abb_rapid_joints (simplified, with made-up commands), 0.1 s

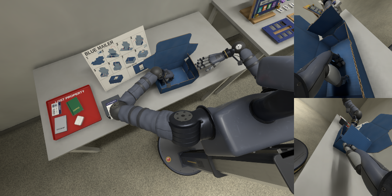R joints 23 41 -22 95 91 -81 -66, 468 -200 48, 1 21 -98, 4 98 21, 29, tips 56 104 74, 27 143 97, 4 153 103, -18 144 98, -40 123 85. L joints 47 48 -70 108 70 -50 -18, 455 110 17, 0 0 -100, -35 94 0, 38, tips 14 -20 124, 21 -72 125, 4 -73 125, -13 -74 121, -27 -76 109. Torso joints 677. Base. Camera 21 371 880, 37 -9 -92, -25 -97 -1
T_ROB_R: MoveAbsJ [22.9,41.0,-22.1,95.2,90.8,-81.2,-66.4], v10, fine, tool0;
T_ROB_R: g_MoveTo 29.4;
T_ROB_R: Set_thumb [55.7,103.7,73.9];
T_ROB_R: Set_index [26.6,143.5,96.8];
T_ROB_R: Set_middle [4.0,152.6,103.3];
T_ROB_R: Set_ring [-17.7,144.4,98.0];
T_ROB_R: Set_little [-40.2,123.0,84.8];
T_ROB_L: MoveAbsJ [47.0,48.5,-69.6,108.5,70.4,-50.2,-17.6], v10, fine, tool0;
T_ROB_L: g_MoveTo 37.5;
T_ROB_L: Set_thumb [14.5,-20.2,123.9];
T_ROB_L: Set_index [20.7,-72.4,124.8];
T_ROB_L: Set_middle [3.9,-73.1,124.9];
T_ROB_L: Set_ring [-12.5,-73.6,121.2];
T_ROB_L: Set_little [-27.3,-75.9,109.0];
Set_torso [676.7];
Set_base [0.0,0.0,0.0];

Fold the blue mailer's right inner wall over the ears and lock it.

T_ROB_R: MoveAbsJ [25.0,39.6,-23.0,92.8,92.2,-83.3,-68.8], v200, fine, tool0;
T_ROB_R: g_MoveTo 29.8;
T_ROB_R: Set_thumb [55.7,103.7,73.8];
T_ROB_R: Set_index [26.9,143.4,96.4];
T_ROB_R: Set_middle [5.9,156.1,98.3];
T_ROB_R: Set_ring [-17.8,144.5,97.8];
T_ROB_R: Set_little [-39.5,122.2,85.6];
T_ROB_L: MoveAbsJ [46.6,48.5,-69.7,108.2,70.3,-49.8,-17.8], v30, fine, tool0;
T_ROB_L: g_MoveTo 39.0;
T_ROB_L: Set_thumb [15.4,-19.1,124.2];
T_ROB_L: Set_index [20.7,-73.2,125.3];
T_ROB_L: Set_middle [3.9,-73.3,124.9];
T_ROB_L: Set_little [-27.3,-75.7,109.0];
